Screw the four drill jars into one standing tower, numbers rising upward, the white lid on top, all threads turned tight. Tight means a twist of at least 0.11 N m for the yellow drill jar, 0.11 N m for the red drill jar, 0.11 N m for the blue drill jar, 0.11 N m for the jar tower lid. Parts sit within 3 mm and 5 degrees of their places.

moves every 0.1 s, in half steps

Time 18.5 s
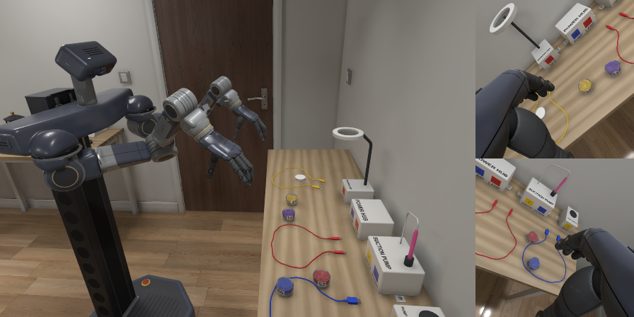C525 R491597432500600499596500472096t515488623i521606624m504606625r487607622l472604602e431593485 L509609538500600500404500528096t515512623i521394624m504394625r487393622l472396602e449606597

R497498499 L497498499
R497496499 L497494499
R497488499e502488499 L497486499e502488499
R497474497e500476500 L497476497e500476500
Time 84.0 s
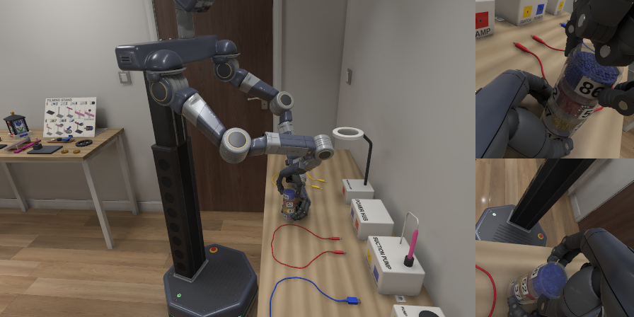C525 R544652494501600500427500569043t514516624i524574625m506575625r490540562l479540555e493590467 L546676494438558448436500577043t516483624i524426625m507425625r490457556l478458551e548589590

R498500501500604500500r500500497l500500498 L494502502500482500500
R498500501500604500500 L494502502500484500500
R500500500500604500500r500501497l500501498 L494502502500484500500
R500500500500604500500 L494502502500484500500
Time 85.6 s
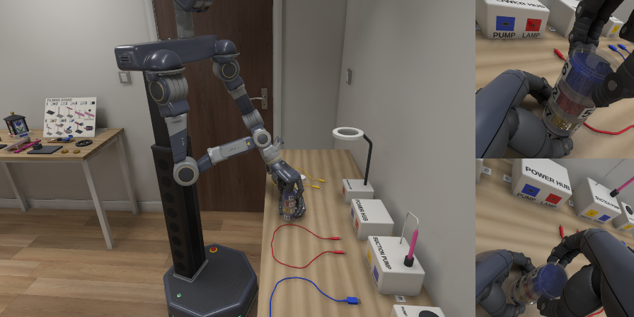C525 R545652494500600501576500435043t514516624i524574625m506574625r490542556l478542551e450621491 L545676494469558425408500538043t515483624i524426625m507425625r490457556l478458551e514615610

R499500498498596501500 L497502503500486500500
R499498498499586503500t504521497i498491499m500491498r500501500 L497502503500486500500
R500498500501570502500 L499502503500488500500
R498498501501552502500t508521497 L499502503500490500500
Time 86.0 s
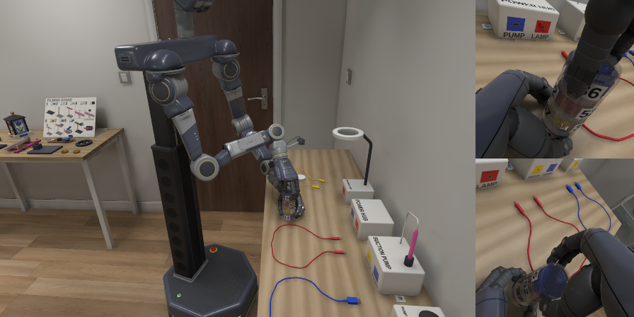C525 R545652493501600501527500404043t511516624i524573625m507574625r490542556l478542551e467616490 L545676494475558423405500530043t515483624i524426625m507425625r490457556l478458551e502619608

R498498501499532503500
R498498501499514503500
hold
hold
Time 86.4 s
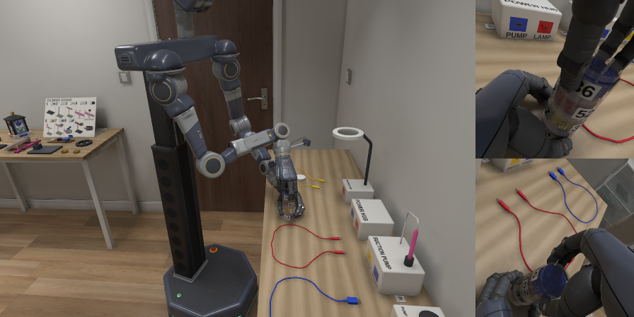C525 R545652493500600500508500400043t512516624i524574626m507575626r490543556l478542551e471615491 L545676494477558422404499528043t515483624i524426625m507425625r490457556l478458551e499620607

Rt509521496i499491498m499490497
hold
hold
R499496498
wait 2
R498498501500500500500t509519497i498492498m499491497 Lt504469492i498517496
R498498501500498500500t504509499i499496499m500496499
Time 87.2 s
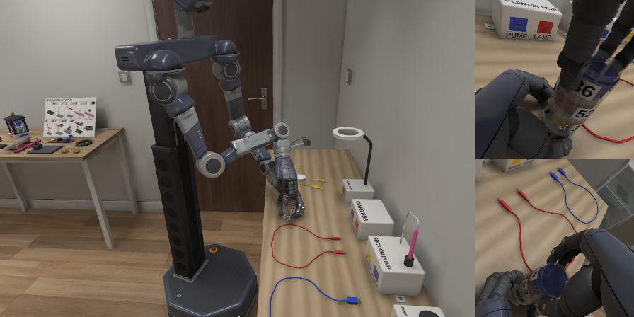C525 R545652493500600500510500400043t513516624i524574625m506575625r490543556l478542551e471615491 L545676494477558422404499528043t515483624i524426625m507425625r490457556l478458551e499620607

R497496499500496500500t500499500i500501500m500501500
R497490499500492500500t500498500i500502500m500502500
R498470501499480498500t500498500i500503500m500503500
R502454506499468498500t500497500i500504500m500504500
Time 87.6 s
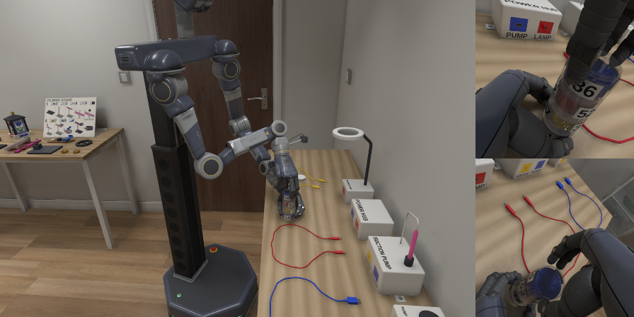C525 R545647493501600500521500402049t512513624i524576625m507578626r490543556l478542551e469616490 L545676494477558422404500528043t516483624i524426625m507425625r490457556l478458551e499620607

R523466528500456500500t501492500i500510500m500509500r500498502l500499502
R548490555500446500500t502493500i500511500m500510500r500499504l500499503
R567512578500436500500m500507500r500499503
R576524591500430500500t502499500i500503500r500499506l501498504
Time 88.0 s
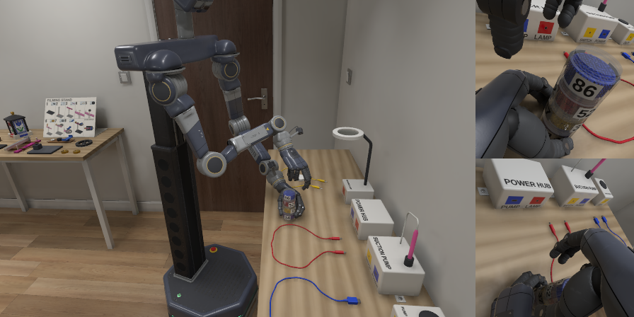C525 R556647506500600500561500420067t514506624i524588625m507587626r490541560l478540554e472614489 L545676494478558422404500528043t516483624i524426625m507425625r490457556l478458551e499620607

R577530600500426500500
R570532604500426500500r500500504l501499503
R557534609501426497500r500500502e539478507
R543534616501426497500r500500502l500500502e536478510
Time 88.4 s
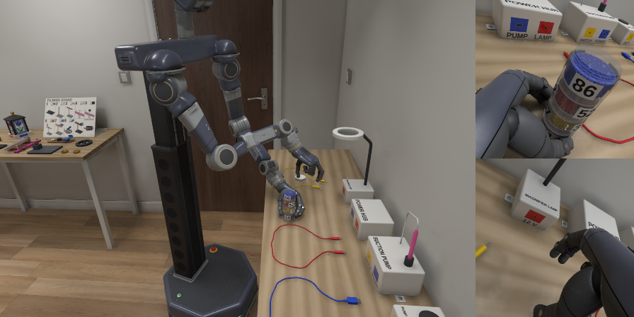C525 R571654529500600500594500465067t515506624i524588626m507588626r490540565l479539558e481609491 L545676494478558422404500528043t516483624i524426625m507425625r490457556l478458551e498620607

R523534621502426499500e532480518
R509534624502426499500e530482523
R499536626501426497500e529482528
R492536622502428499500e531478533
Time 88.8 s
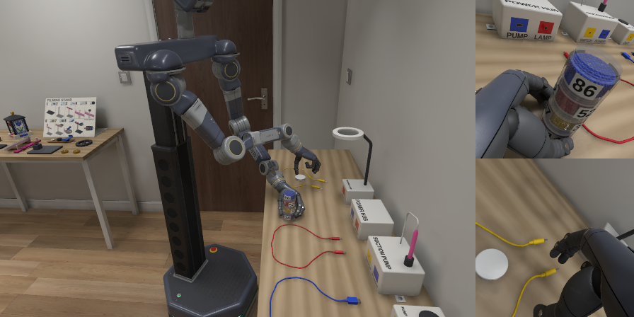C525 R573662557500600499598500520067t515506624i524588626m507588626r490540566l478539559e489605496 L545676494478558422404500528043t516483624i524426625m507425625r490457556l478458551e498620607

R490538606502436499500e529474538
R490542584502446499500
R493540551502460499500
R496534525502474499500
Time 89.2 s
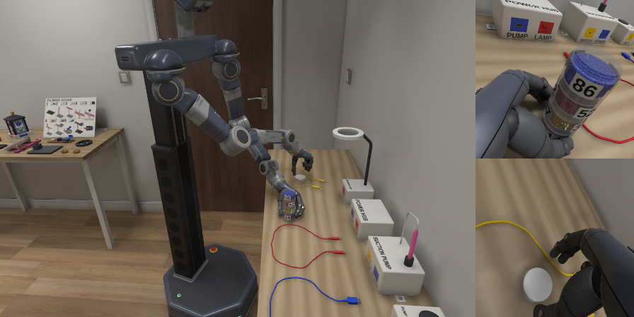C525 R572670572500600499584500554067t515506624i524588626m507588626r490540566l478539559e494600505 L545676494478558422404500528043t516483624i524426625m507425625r490457556l478458551e498620607

R496520508502488499500
hold
hold
hold
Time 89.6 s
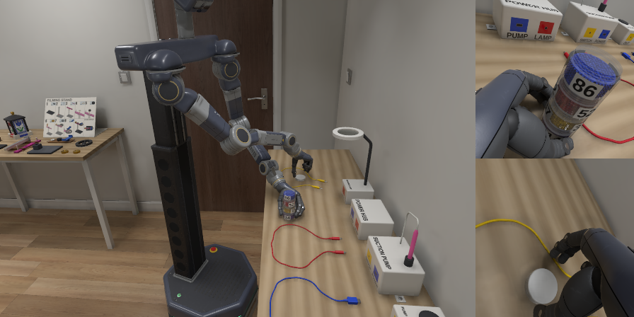C525 R571672572501600500582500557067t515506624i524588626m507588626r490540566l478539559e495599506 L545676494478558422404500527043t516483624i524426625m507425625r490457556l478458551e498620607

R495502498
R493506494501500502500
R493512494
R497518497
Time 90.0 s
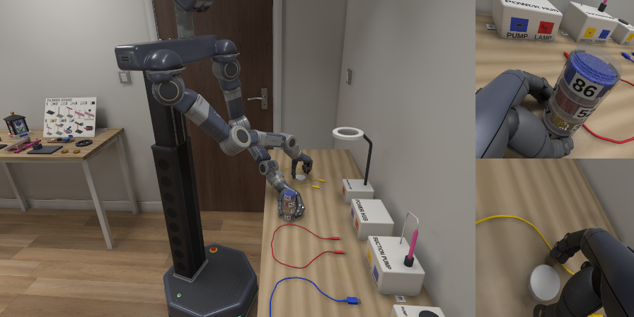C525 R571674572500600500583500556067t515506624i524588626m507588626r490540566l478539559e494600506 L545676494478558422404500527043t516483624i524426625m507425625r490457556l478458551e498620607

R498520501
R498516501
R497510499
hold
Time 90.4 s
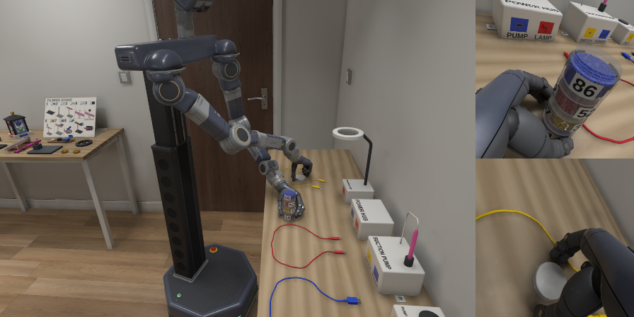C525 R571677572500600500582500557067t515506624i524588626m507588626r490540566l478539559e494599508 L545676494478558422404500528043t516483624i524426625m507425625r490457556l478458551e498620607

hold
Rt500504500i500496500m500496500
Rt500505500m500495500
Rt500505500i500495500m500495500
Rt500505500i500495500m500495500
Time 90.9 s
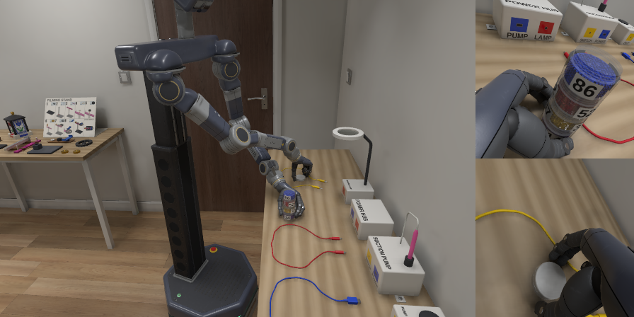C525 R571677572500600500583500556057t515511624i524583626m507583626r490540566l478539559e494599508 L545676494478558422404500527043t516483624i524426625m507425625r490457556l478458551e498620607

Rt500504500i500495500m500495500
Rt500504500i500495500m500495500
Rt500504500i500495500m500494500
Rt500504500i500495500m500494500
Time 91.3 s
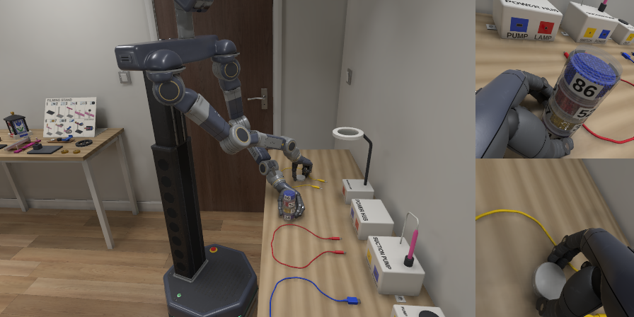C525 R571677572500600500583500556047t515515624i524577626m507577626r490540566l478539559e494599508 L545676494478558422404500527043t516483624i524426625m507425625r490457556l478458551e498620607

Rt500499500i500495500m500499500
Rt500502500i500499500m500498499
Rt501510499i499497499m500495498r500500498l501501499
Rt501518498i499494499m499492498r500500497l501501497
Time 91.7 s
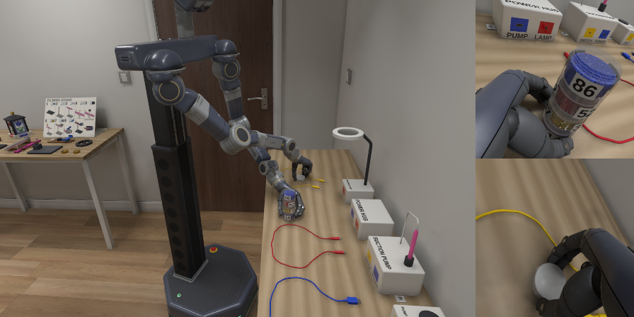C525 R571677572500600500583500556045t515515624i524575625m507575625r490540565l479539559e494599508 L545676494478558422404500527043t516483624i524426625m507425625r490457556l478458551e498620607

Rt501519497i499492499m499492498r500500497
Rt501519497i499491499m500491498r500500497l501500498
Rm500490498r500500497l500500498
Rr500500497l500500498
Rr500500497l500500498
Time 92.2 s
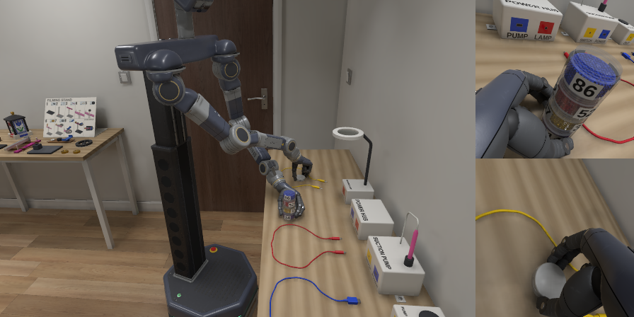C525 R571677572500600500583500556044t515516625i524575626m506575625r490540561l479540555e494599508 L545676494478558422404500527043t516483624i524426625m507425625r490457556l478458551e498620607

Ri499491498r500501497l500501498
hold
Rr500501498l500501498
hold
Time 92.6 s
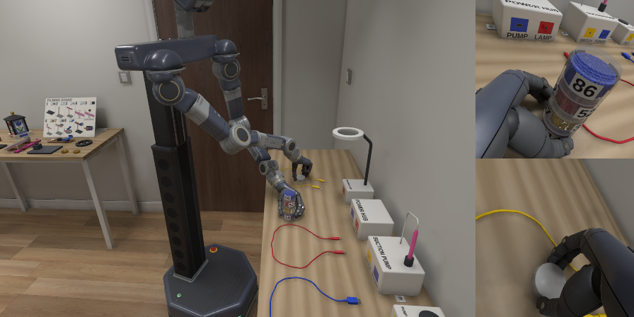C525 R571677572500600500583500556044t515516625i524574625m506575625r490541557l478541552e494599508 L545676494478558422404500527043t516483624i524426625m507425625r490457556l478458551e498620607

R497496499
R498480501500492500500r500501499l500501499
R498460501500484500500 Lt501469492
R497436499502476499500
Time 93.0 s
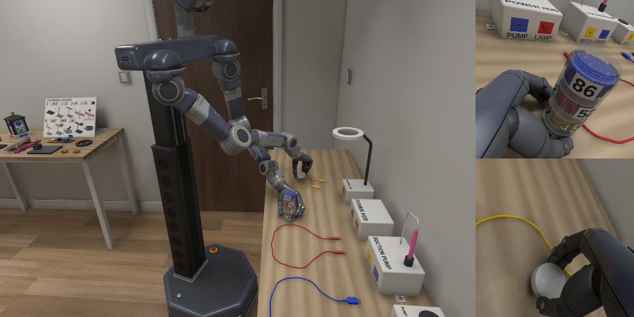C525 R571673572500600500579500561044t515516625i524574625m506575625r490542557l478542551e495599506 L545676494478558422404500528043t516483624i524426625m507425625r490457556l478458551e498620607

R497416497502468499500t500518497r499501499
R497396499500460500500 L499502503502502499500
R498382501500454500500e533464473 L499502503502508499500
R497378499500452500500 L499502503500512500500
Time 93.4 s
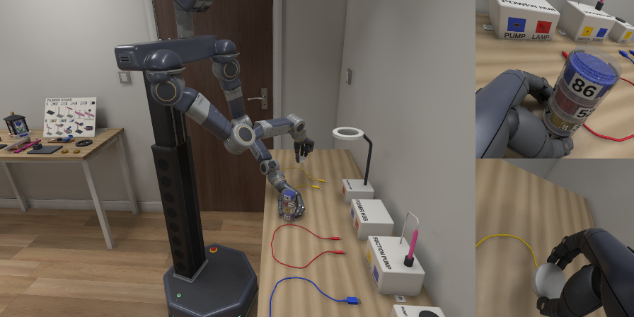C525 R571648572500600501555499584044t514516625i524574625m506575626r490543556l478542551e498595499 L545676494475558423405500531043t516483624i524426625m507425625r490457556l478458551e502619608

R497378499500452500500 L500502500500514500500
R497378497501452502500 L500502500500516500500
R494382489499452503500 L500502500500518500500
R483404459500452500500 L500502500502518499500
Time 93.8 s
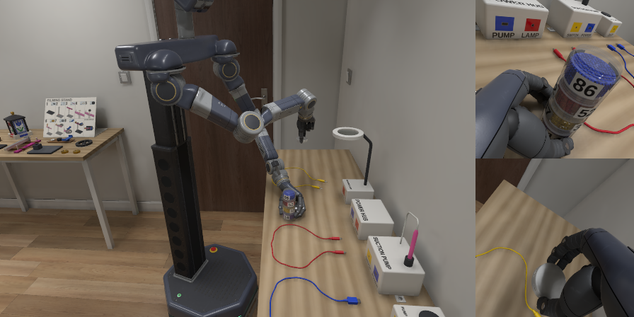C525 R571626570500600500526500597044t514516625i524574625m506575626r490543556l478542551e506584498 L545676494467558425409500541043t516483624i524426625m507425625r490457556l478458551e517614610

R471432426500454500500 L500502500502516499500
R462464397501454502500e498492443 L499502498500516500500
R458488385501452502500e491498440 L499502498500518500500
R457500384499452503500 L499502498502518499500
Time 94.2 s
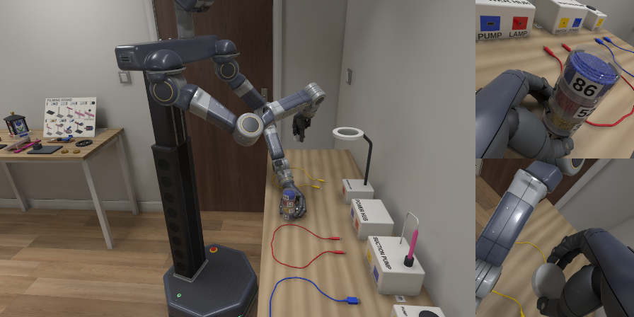C525 R563616547501600501485499599044t514516625i524574625m506575626r490543556l478542551e506582486 L545676494457558431415501553043t516483624i524426625m507425625r490457556l478458551e532605608

R458502385498454501500 L499502498503516501500
R458500385498454501500 L500502500501516502500
R455500384499452503500 L500502500500518500500
R457502384499452503500e487484447 L499502498502518499500
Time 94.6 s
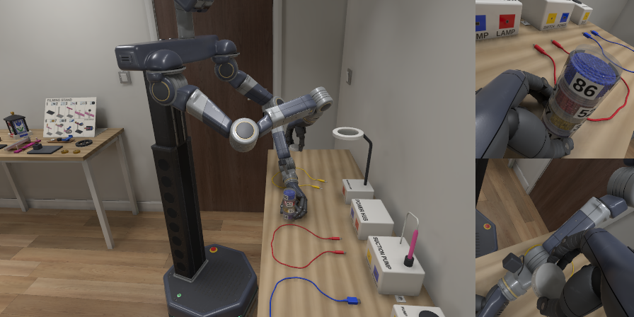C525 R555616526501600501455500589044t514516625i524574625m506575626r490543556l478542551e502583475 L545676494450558436421500562043t516483624i524426625m507425625r490457556l478458551e542597601

R457504384499452503500e486466433 L499502498502516499500
R457506384498454501500t502518497e485450425 L499502498500516500500
R460518391498454501500e486444433 L499502498500518500500
R470554417499454503500e494452460 L497502499502518499500
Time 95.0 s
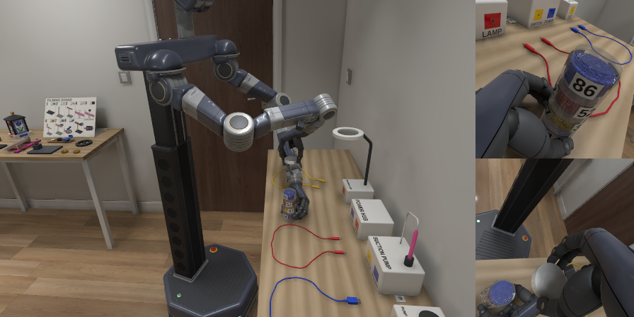C525 R546620499501600500424500565044t515516625i524574625m506575626r490543556l478542551e498574460 L545676494442558444431500572043t516483624i524426625m507425625r490457556l478458551e547591594

R481586447501454502500e508472493 L497502499502516499500
R490592474500458500500e516500522 L498502501500516500500
R496584495498466501500e518516538 L498502501500514500500
R496564501498474501500 L498502501500510500500e496502484
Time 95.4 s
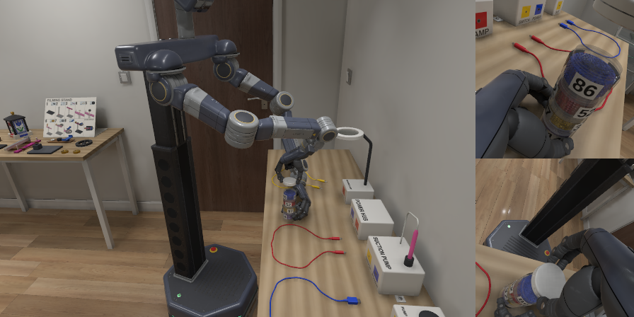C525 R544637494499600501409499542044t515516625i524574625m506575626r490543556l478542551e500573462 L546676494436558449438500578043t516483624i524426625m507425625r490457556l478458551e549588587

R496542501500482500500 L496502501500506500500e495506493
R498518501 Le498502494
R498504501499498498500 L496502499502502499500
hold
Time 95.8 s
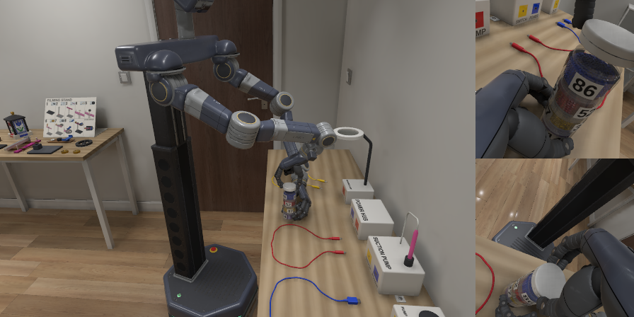C525 R544643494500600500406500535044t515516625i524574625m506575626r490543556l478542551e502574465 L546676494435558451440500580043t516483624i524426625m507425625r490457556l478458551e549589587

L496502501
R498500501
R497506499
R497510499
R497512499
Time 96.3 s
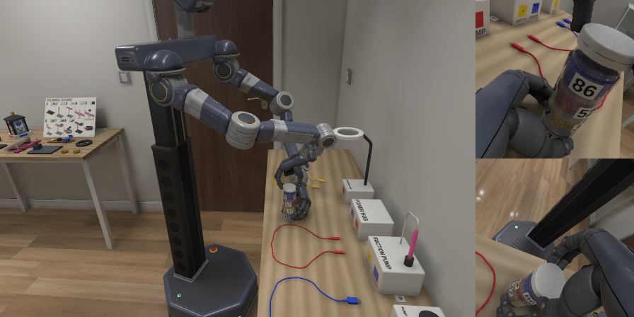C525 R544644494500600500406500535044t515516625i524574625m506575626r490543556l478542551e501575465 L546676494435558451440500580043t516483624i524426625m507425625r490457556l478458551e549589587

R498512501 Lt500469492m499515496
R498508501
R498504501500506500500 L496502501
R498502501500532500500 L496502501500496500500
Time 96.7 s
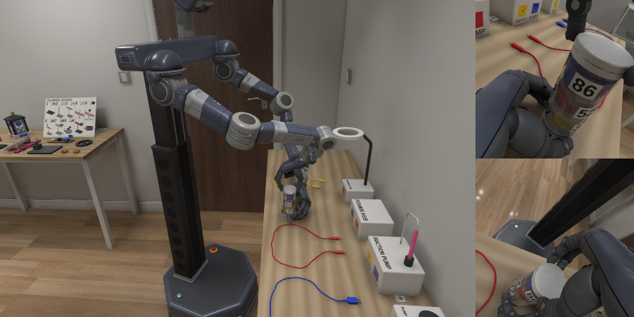C525 R544646494500600500407500536043t515516625i524574625m506575626r490543556l478542551e501576466 L545676494435558451440500580043t516483624i524426625m507425625r490457556l478458551e549589587

R496502501500564500500 L496502501500490500500
R496502501500588500500e449526448 L495502504500486500500
R497502499500602500500 L495502504500484500500
R497502499500610500500 L494502502500482500500
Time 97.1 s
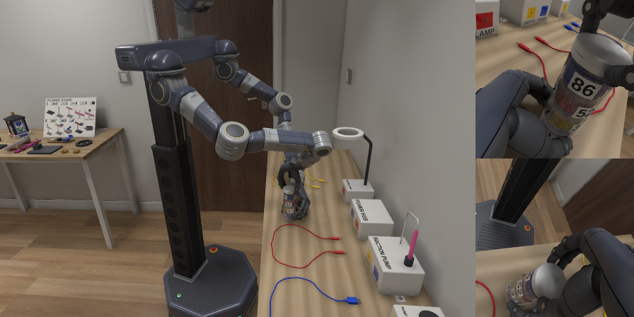C525 R544646494500600500444500583043t514516625i524574625m506575626r490543556l478542551e491582456 L545676494440558445433500574043t515483624i524426625m507425625r490457556l478458551e548591592

R500502500500612500500e400546449 L494502502502482499500
R500502500500612500500 L495502504502482499500
R499504498500610500500 L495504504500482500500
R499504498499608498500e402544489 L495504504500484500500
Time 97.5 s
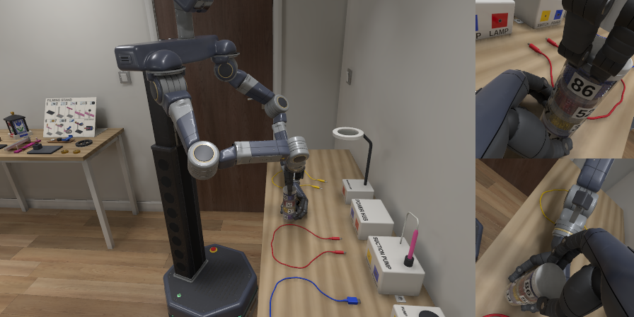C525 R544646494499600500513500599043t515516625i524574625m506575626r490543556l478542551e469592447 L545676494446558439425500566043t515483624i524426625m507425625r490457556l478458551e544596599

R501504497499606498500 L497502503500484500500
R501504497500604500500 L498504505499482498500
R502504499500602500500 L498504505499482498500
R502504499499604498500 L498504505500484500500
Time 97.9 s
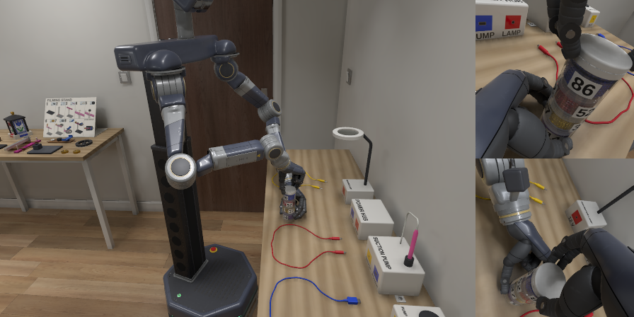C525 R545646494499600500585501553043t515516625i524574625m506575625r490543556l478542551e452601450 L545676494455558432417500555043t515483624i524426625m507424626r490457556l478458551e536603606

R501502497499606498500 L498502505500484500500
R501502497498608501500 L498502505502484499500
R501502497498610501500 L498502505502482499500
R501502497497610499500e540528568 L498504505500482500500
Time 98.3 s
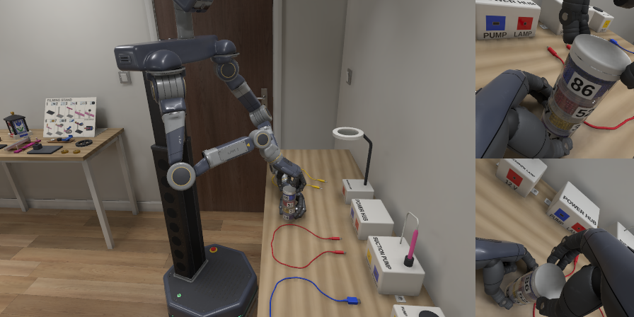C525 R545646494499600501597501476043t515515625i524574625m506574625r490543556l478542551e450614469 L545676494463559428411500545043t515483624i524425625m507424626r490457556l478458551e524610610

R499502496497612499500t500519496m501492498 L497504503500482500500
R499502496497612499500e587490528 L497502503500482500500
R499502496497612499500 L497502503500482500500
R499500498497602499500 L499502503500484500500
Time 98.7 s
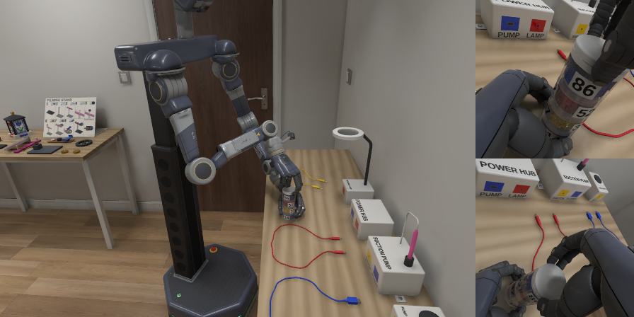C525 R545647493500600501548501412044t513515624i524573625m507574625r490543556l478542551e466613477 L544676494472558423406500534043t515483624i524426625m507425626r490457556l478458551e507617609

R498500501500588500500 L499502504501486497500
R498500501500560500500 L499502504501488497500
R498500501498528501500t504519497i498493499
L499502503500498500500
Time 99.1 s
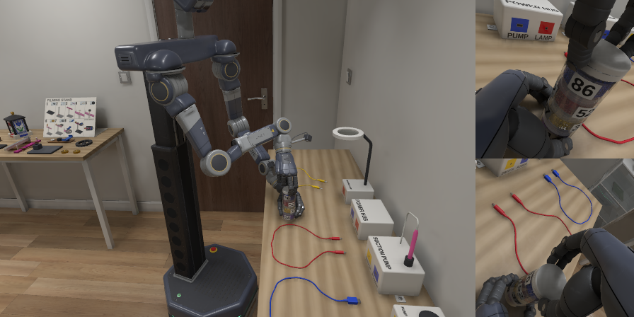C525 R545647493500600500505500400044t513515624i524573625m507574625r490543556l478542551e477610482 L545676494478558422404500527043t515483624i524426625m507425626r490457556l478458551e497620607

hold
Ri499493499 Lt502469492i498518496m499516495
R498500501500498500500t501509499i500497499m500496499
R498500501500496500500t499500500i500501500m500501500
